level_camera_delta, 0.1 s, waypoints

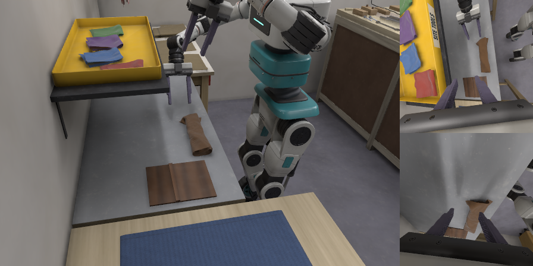R -80 666 1228, 9 82 -56, 98 3 20, 76. L -14 345 992, -33 94 6, 93 32 20, 52. Base. Camera 756, 1 56 83, 100 -1 0

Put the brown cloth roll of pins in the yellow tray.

R513500491508500501500 L511536506502501492504 B500500500
